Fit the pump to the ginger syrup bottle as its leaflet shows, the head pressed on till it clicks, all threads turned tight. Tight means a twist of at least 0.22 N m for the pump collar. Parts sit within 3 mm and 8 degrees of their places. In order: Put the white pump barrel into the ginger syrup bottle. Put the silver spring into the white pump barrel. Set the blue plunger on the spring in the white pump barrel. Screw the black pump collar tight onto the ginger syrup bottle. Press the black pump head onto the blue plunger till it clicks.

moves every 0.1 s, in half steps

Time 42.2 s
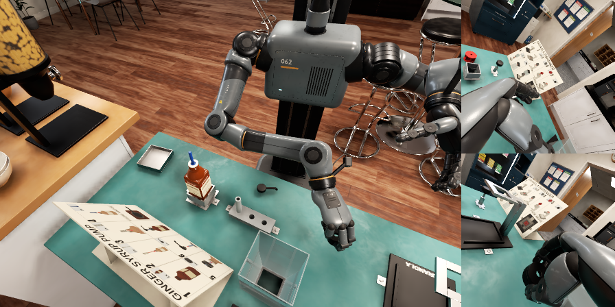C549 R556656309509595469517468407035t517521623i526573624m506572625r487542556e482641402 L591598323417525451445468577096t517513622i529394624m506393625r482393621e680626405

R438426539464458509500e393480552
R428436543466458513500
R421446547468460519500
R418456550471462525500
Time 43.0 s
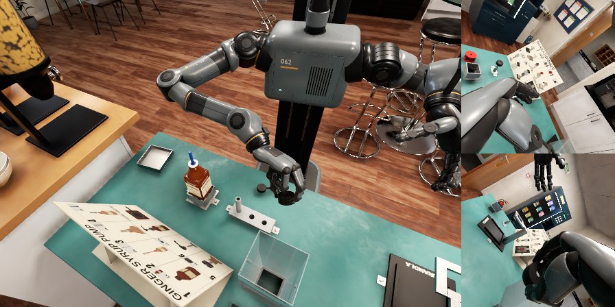C549 R523635329505579439576457451035t517521623i526573624m506572625r487542556e441617431 L590598323417525451445468577096t517513622i529394624m506393625r482393621e680626405

R420468546499466537500
R424470539502472534500
R434472532505478528500
R440474530509480524500
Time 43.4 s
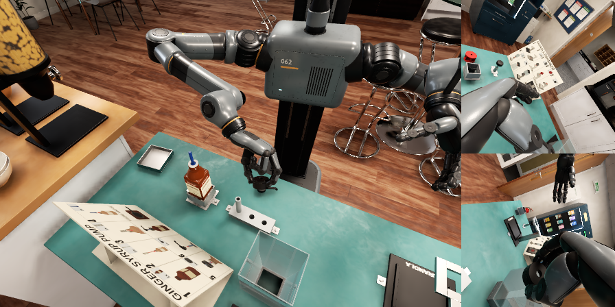C549 R507629338498581441592478467035t517521623i526573624m506572625r487542556e437588445 L591598323417525451445468577096t517513622i529394623m506393625r482393621e680626405

R434472532515476527500
R428468538519470532500
R422464543525464532500
R417460543530462529500
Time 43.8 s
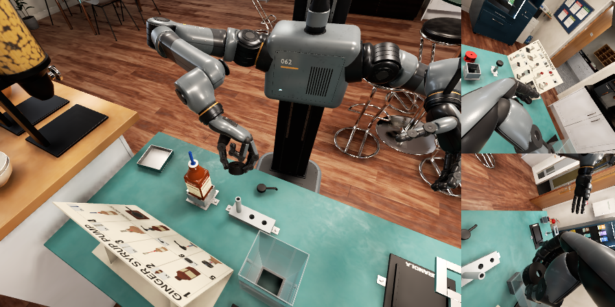C549 R491622346492587451599502487035t517521623i526573624m506572625r487542556e438581451 L591598323417525451445468577096t517513622i529394624m506393625r482393621e680626405

R415458542535462525500
R413458542539460521500
R414460540541458517500
R416462539541458511500e511490448
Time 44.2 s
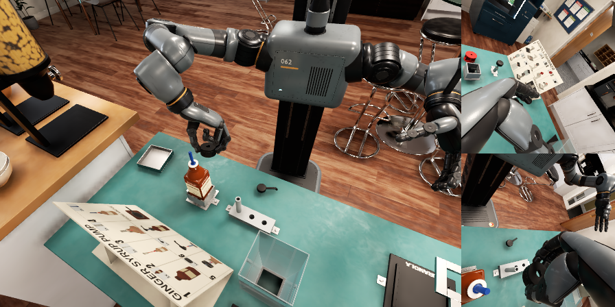C549 R473614356490596473597515519035t517521623i526573624m506572625r487542556e439580446 L591598323417525451445468577096t517513622i529394624m506393625r482393621e680626405

R424476533540460504500
R436490528538464497500
R453504517533474494500
R470508509527484494500
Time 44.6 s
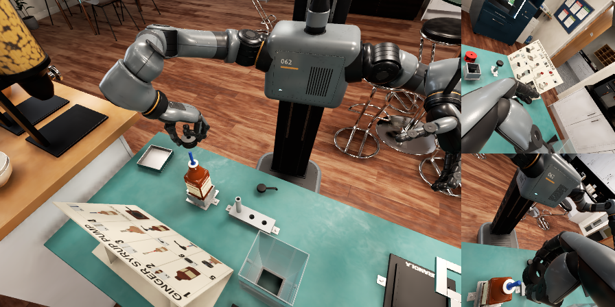C549 R461613362497600496590505543035t517521623i526573624m506572625r487542556e441580436 L591598323417525450445468577096t517513622i529394624m506393625r482393621e680626405

R487506504517494495500
hold
hold
hold
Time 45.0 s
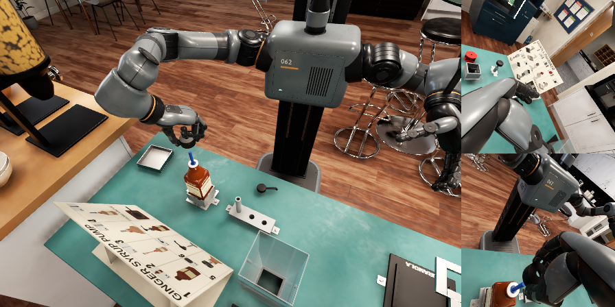C549 R461613363498600501589501545035t517521623i526573624m506572625r487542556e442581432 L591598323417525451445468577096t517513622i529394624m506393625r482393621e680626405

R499508499
R497520497
R497534497
R499544496
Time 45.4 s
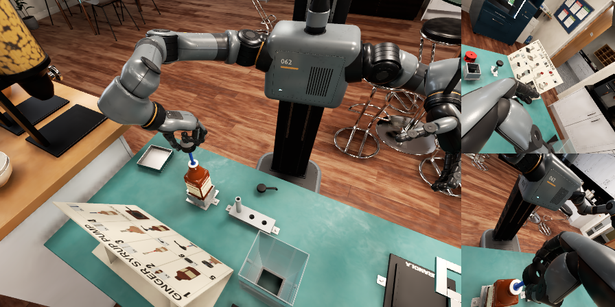C549 R460619362498600501590501545035t517521623i526573624m506572625r487542556e442583432 L591598323417525451445468577096t517513622i529394624m506393625r482393621e680626405

R499546499
R500542500
R500532500e498502504
R500526500
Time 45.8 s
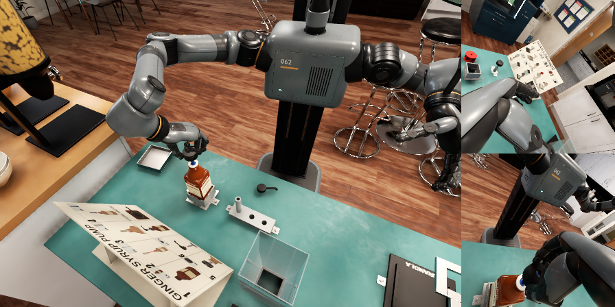C549 R460627362498600501589501545035t517521623i526573624m506572625r487542556e441585433 L591598323417525451445468577096t517513622i529394624m506393625r482393621e680626405

R500524500
R500528500
R499530501
R500532503
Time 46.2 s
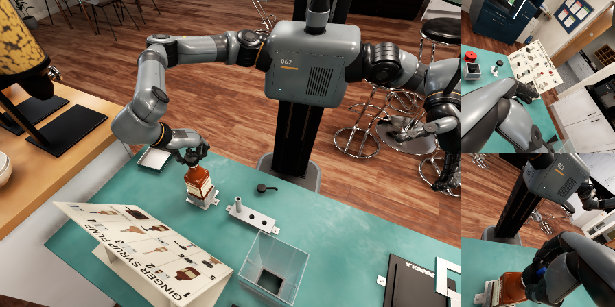C549 R460633362498600501589501545035t517521623i526573624m506572625r487542556e440587433 L591598323417525451445468577096t517513622i529394624m506393625r482393621e680626405

R501528501
R500522500
hold
Rt500510498m500494498r500501500
hold
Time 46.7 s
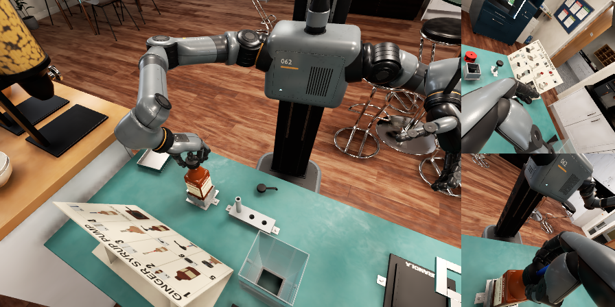C549 R460637362498600501589501545035t517521623i526572624m506572625r486543556e440589433 L591598323417525451445468577096t517513622i529394624m506393625r482393621e680626405

hold
R500502500499530499500t500512498i500494499
R500504500500562500500t500513498m500493498
R501504501500584500500e487482570
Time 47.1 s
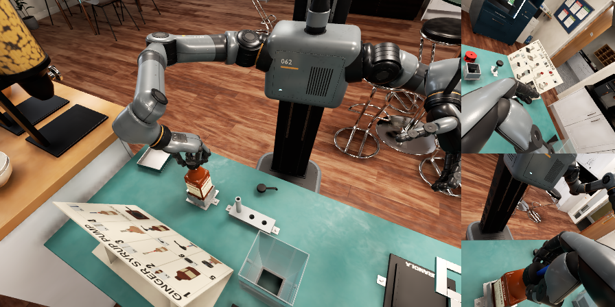C549 R460637362498600501599502517035t516521623i526572624m506572624r486543556e439588438 L591598323417525451445468577096t517513622i529394624m506393625r482393621e680626405

R501504501499596501500t502513498
R500504500499602501500
R500504500500604500500
R500504500499604499500
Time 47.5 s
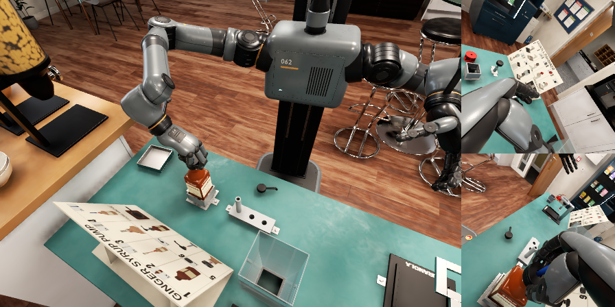C549 R460637362498600502584502445035t516521623i526572624m506572624r486543556e437583456 L591598323417525451445468577096t517513622i529394623m506393625r482393621e680626405

R500504500497602500500
R500506500499596501500
R500506500499590501500
R500504500497586500500
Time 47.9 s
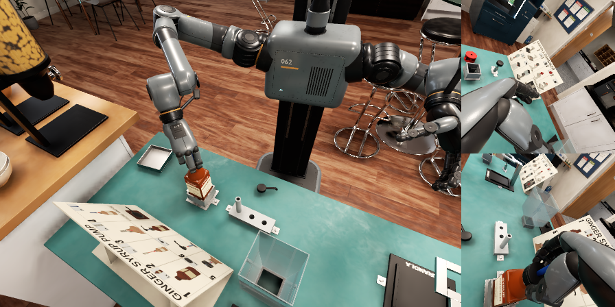C549 R461637362498600501530502405035t516521623i526572624m506572624r486543556e440580470 L591598323417525451445468577096t517513622i529394623m506393625r482393621e680626405

R500504500497586500500
R500504500499588501500
R500504500499596501500
R500504500499600501500
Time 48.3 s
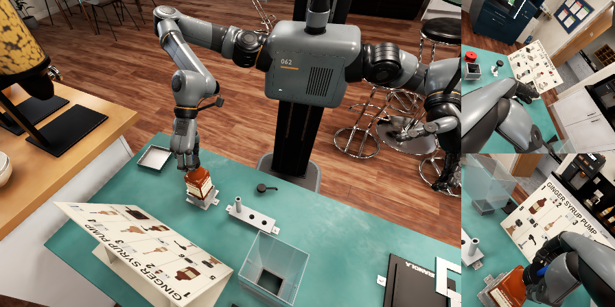C549 R461637362498600500464500407035t516521623i526572624m506572624r486543556e440581471 L591598323417525451445468577096t517513622i529394624m506393625r482393621e680626404

R500504500499604501500e483514433
R499502499499604501500
R499502499499604501500
R499502499499602501500
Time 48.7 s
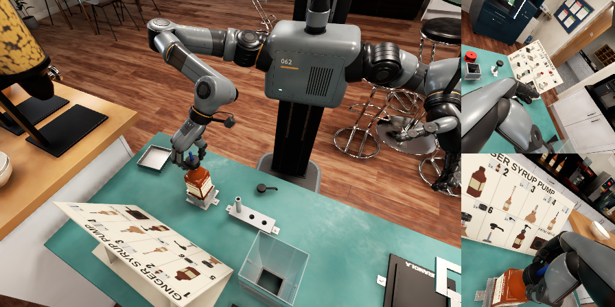C549 R460637362499600499410499457035t516521623i526572624m506572624r486543556e437584454 L591598323417525451445468577096t517513622i529394624m506393625r482393621e680626405

R499502499501604501500
R499502499501600501500e518500403
R500502500503588503500e525472424
R500502500503570503500e526464443
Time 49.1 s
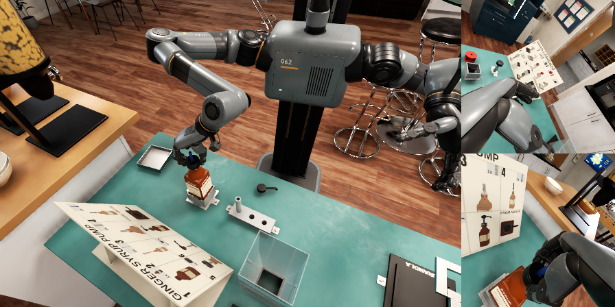C549 R460637362499600499403499523035t516521623i526572624m506572624r486543556e440584435 L591598323417525450445468577096t517513622i529394624m506393625r482393621e680626405

R500502500501540501500
hold
hold
hold
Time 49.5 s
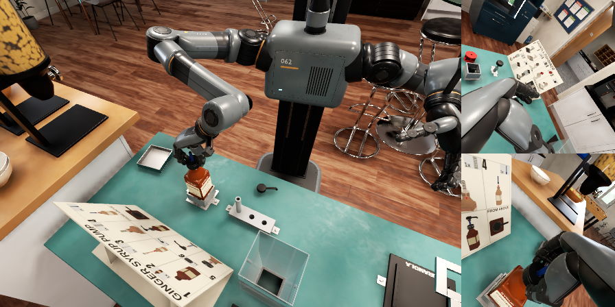C549 R460637362499600499406499534035t516521623i526572624m506572624r486543556e442581431 L591598323417525451445468577096t517513622i529394624m506393625r482393621e680626405

R500500500t502509499i500496500m500495499e503492500
Rt500502500i500499500m500499500e504488499
R499498501t500499500i500501500m500501500
R499498501500496500500t500499500i500501500m500501500
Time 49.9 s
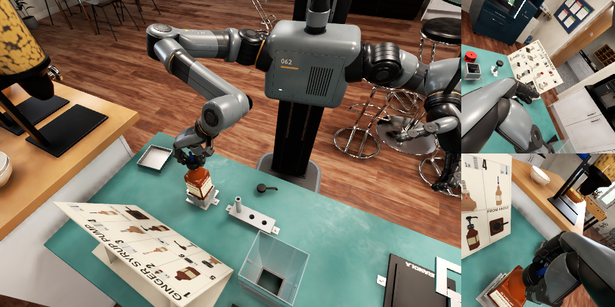C549 R460637362499600500406499533038t516519624i526573625m506573625r486543556e443580432 L591598323417525451445468577096t517513622i529394623m506393625r482393621e680626405

R500498500500470500500t500498500i500502500m500502500
R500498500500440500500t500498500i500503500m500503500
R500498503500418500500t500495500i500505500m500506500r500499502
R500498503500406500500t500496500r500499505
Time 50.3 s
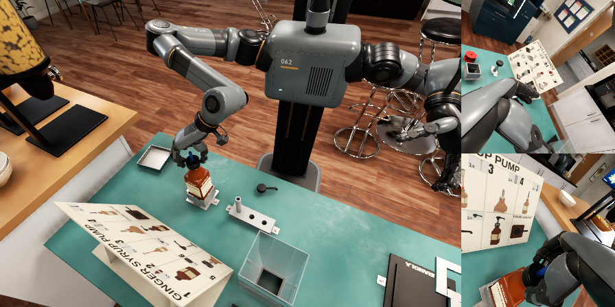C549 R460637362499600500401499487045t516516624i526577625m506577625r486542557e440580440 L591598323417525451445468577096t517513622i529394624m506393625r482393621e680626405

R501498501500400500500m500503500r500499505e487494600
R501500501500398500500r500499505
R501498501499396499500r500499505
R500498503500396497500r500499504
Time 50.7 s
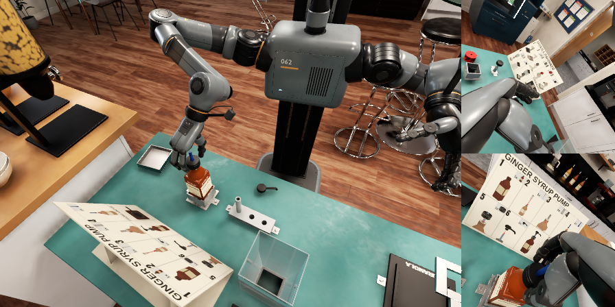C549 R461637362498600500437499423049t516514624i526579625m506579625r487541564e438579461 L591598323417525451445468577096t517513622i529394624m506393625r482393621e680626405

R500498503500398497500r500499503
R499498501500398497500
R497498500499404499500r500500501
R497498500499412499500r500500501
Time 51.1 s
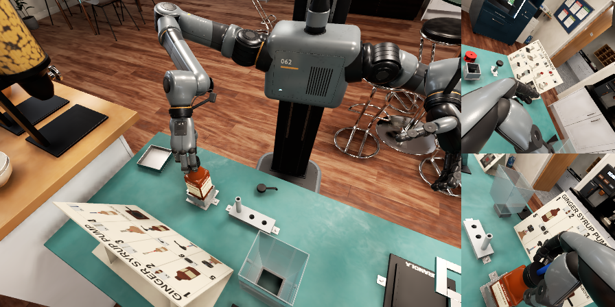C549 R461637363498600501504501400049t516514624i526579625m506579625r487540566e441579473 L591598323417525451445468577096t517513622i529394624m506393625r482393621e680626405

R497498500500414497500
R499498499500416497500
R499498499500414497500
R501498499503406497500e490496435
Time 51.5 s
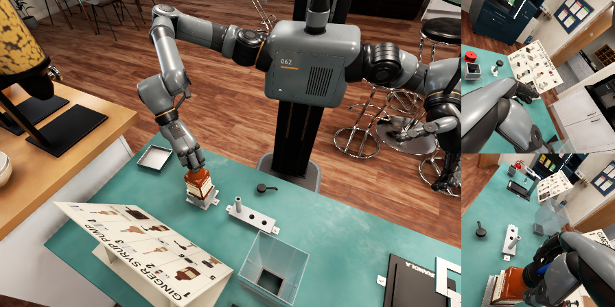C549 R460637363498600500563501422049t516514624i526579625m506579625r487540567e440578468 L591598323417525451445468577096t517513622i529394623m506393625r482393621e680626405

R501498499503400497500
R500496497502396496500
R500498500503396497500
R500498500501396499500e505512404
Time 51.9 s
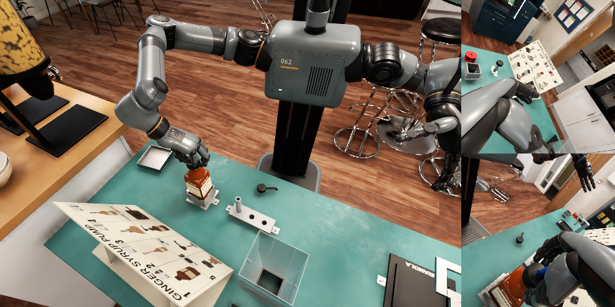C549 R460636363498600500599502487049t516514624i526579625m506579625r487540567e438580451 L591598323417525450445468577096t517513622i529394624m506393625r482393621e680626405

R500498500501402499500
R500496500503412500500
R500498500503430500500
R500500500503462500500
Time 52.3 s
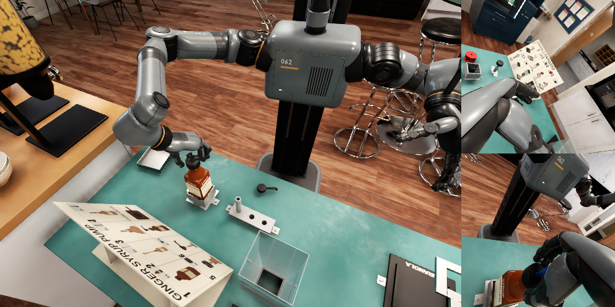C549 R460636363499600500590501543049t516514624i526579625m506579625r487540567e441582435 L591598323417525450445468577096t517513622i529394624m506393625r482393621e680626405

R500500500503488500500
hold
hold
Rt501504500i500496500m500496500
R500502500t501505500i500495500m500494500
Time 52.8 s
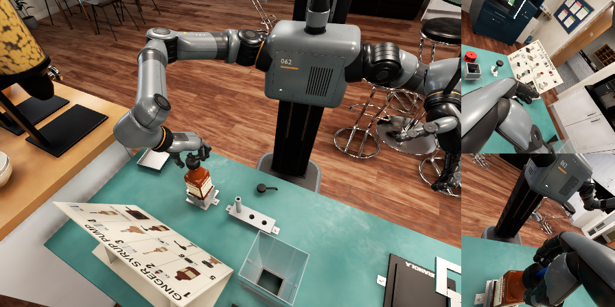C549 R460636363499600501589500545048t516515624i526578625m506579625r487540567e441583433 L591598323417525451445468577096t517513622i529394624m506393625r482393621e680626405

Ri500495500
R500502500t500504500i500495500m500494500
R500502500t500504500i500495500m500499500
R500504500t500504500i499495500
Rt500501500i500499500m500498499
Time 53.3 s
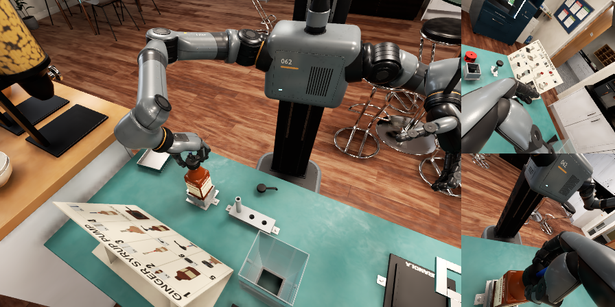C549 R460637363499600501589501545037t517520624i526571625m506574625r487540567e441583433 L591598323417525451445468577096t517513622i529394624m506393625r482393621e680626405

R499504501500504500500t500505499i500498499m500495498r500500499
R500504500500530500500t501510498i500495499m500493498r500500497e495490524
R500504500499560501500t501513497i500494498m500492498
R501502501499582501500r500500497
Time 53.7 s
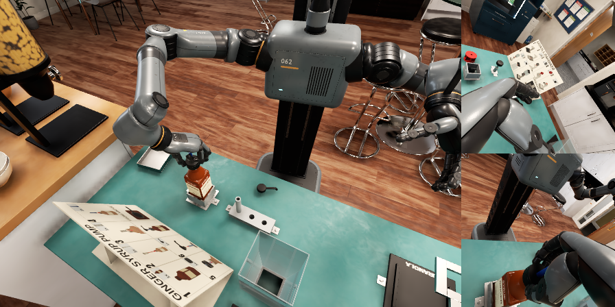C549 R460637363498600501597501525035t517521623i526571624m506572624r487540564e440582438 L591598323417525451445468577096t517513622i529394624m506393625r482393621e680626405

R501502501500596500500i499493499r500500497
R501502501500602500500t501513498r500500497
R501502501499604501500r500500497
R500502500499602501500
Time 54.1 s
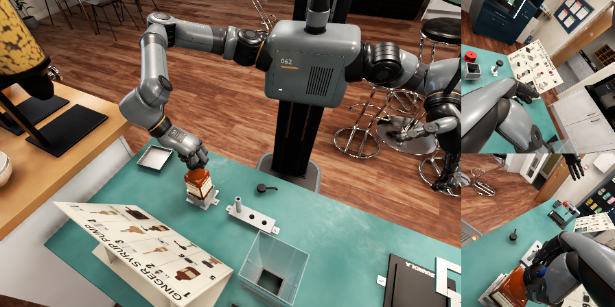C549 R461637363498600501589502454034t516521623i526570625m506572624r487540561e438579457 L591598323417525451445468577096t517513622i529394624m506393625r482393621e680626405

R500504500499602501500t502513498i500494499r500500497
R500504500499598501500
R500504500497588500500
R501504499497586500500r500501498
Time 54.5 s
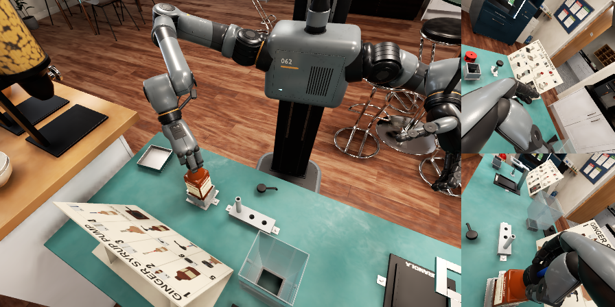C549 R461637362499600501537501407034t516521623i526570625m506572624r487540558e440578471 L591598323417525451445468577096t517513622i529394624m506393625r482393621e680626405

R503502500499584501500
R503502500499588501500
R501502499499594501500t503513498r500502499
R501502499499600501500e490502454
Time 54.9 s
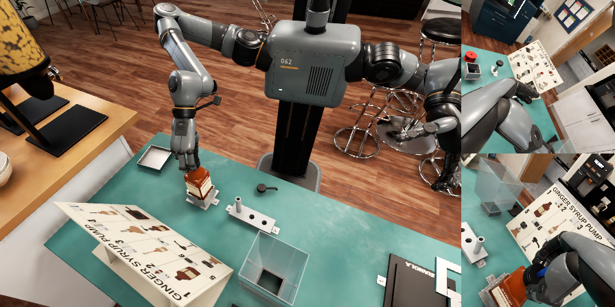C549 R461637362499600500473500404034t516521623i526570625m506572624r487542557e440579471 L591598323417525451445468577096t517513622i529394624m506393625r482393621e680626405

R499502499499602501500
R499502499500604503500
R499502499500604503500
R499502499501604501500e504498394
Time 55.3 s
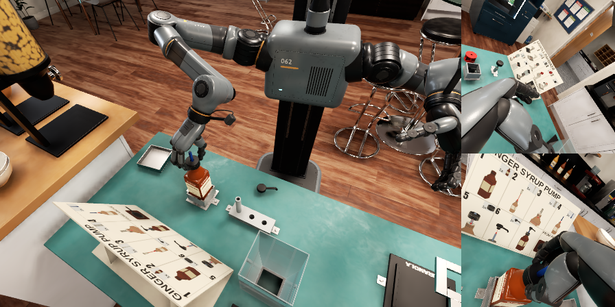C549 R460637362499600499414499448034t517521624i526571625m506572624r486543556e438580454 L591598323417525450445468577096t517513622i529394624m506393625r482393621e680626405

R499502499501604501500
R500502500501600501500
R500502500501588501500e523486423
R500500500503568503500e526472443
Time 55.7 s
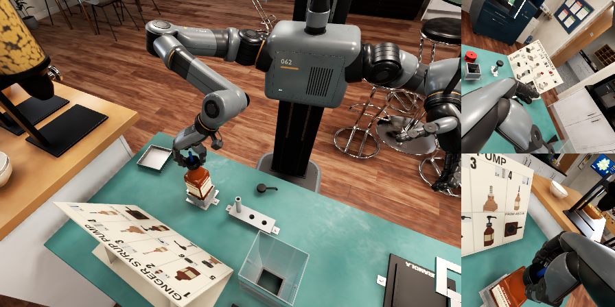C549 R460637361499600498401500517034t517521624i526571625m506572624r486543556e442578436 L591598323417525450445468577096t517513622i529394624m506393625r482393621e680626404

R500500500503538503500
R501500501501514501500
hold
hold
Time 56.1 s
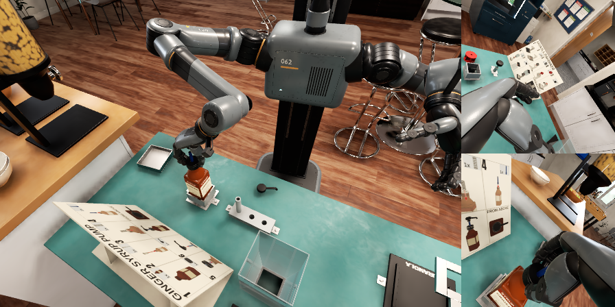C549 R460637362498600499406499534034t518521624i526571625m506572625r486543556e444576432 L591598323417525451445468577096t517513622i529394623m506393625r482393621e680626405

R500500500t501508498i500496499m500495499e503492500
R500498500t500502500i500499500m500499500e506486500
Rt500499500i500501500m500501500e506486500
R500496500500494500500t500499500i500501500m500502500
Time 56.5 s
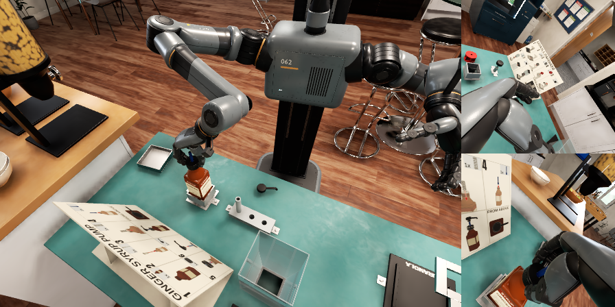C549 R460637361498600499406499534036t517520624i526572625m506573625r486543556e445574432 L591598323417525451445468577096t517513622i529394624m506393625r482393621e680626405

R500496500500470500500t500498500i500502500m500502500
R500498500500442500500t500498500i500503500m500502500e486498543
R501498501500418500500t500495500i501507500m500505500r500499503
R503498503500404500500r500499505
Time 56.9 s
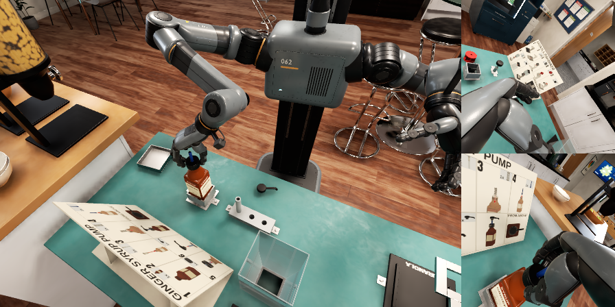C549 R460637361498600499400498496042t517517624i526575625m506576625r486543557e442574440 L591598323417525451445468577096t517513622i529394624m506393625r482393621e680626405

R503500503500398500500i500504500r500499505
R501500501500398500500t499499500r500499505
R501500501501398499500r500499505
R501500501500398497500r500499504
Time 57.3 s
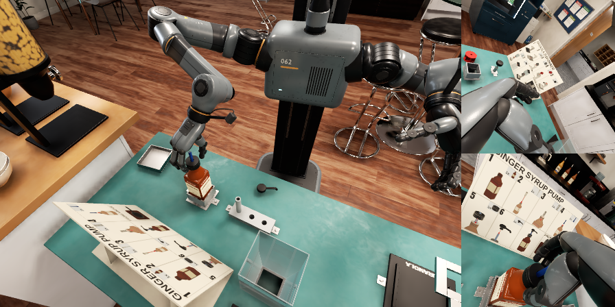C549 R461637362498600500430499429049t517514624i526579625m506580625r487541563e439577460 L591598323417525451445468577096t517513622i529394624m506393625r482393621e680626405

R500498503500398497500r500499503
R498498504499398499500
R499498501499406499500
R497500500500414497500r500500501
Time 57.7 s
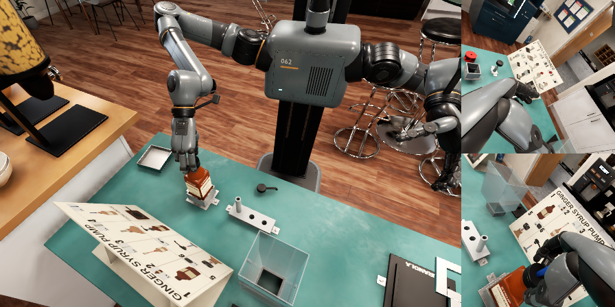C549 R461637362498600500496500400049t517514624i526579625m506580625r487540566e441578473 L591598323417525451445468577096t517513622i529394624m506393625r482393621e680626405

R497500500500418497500
R497498500500418497500
R497498500501418499500
R500498500501410499500e493490440
